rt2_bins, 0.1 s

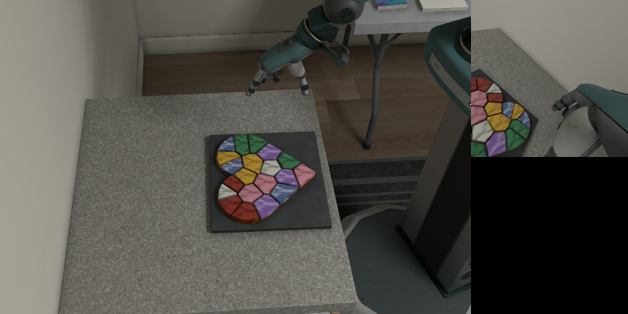R 455 -142 196, 0 0 -100, 93 -37 0, 72, tips 16 -12 123, 15 106 124, 6 44 74. Base. Camera 887 651 1063, -25 -59 -77, -92 39 0

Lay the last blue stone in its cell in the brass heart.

1 128 128 128 128 128 128 64 128 128 128 128 128 128 128 128 128 128 128 128
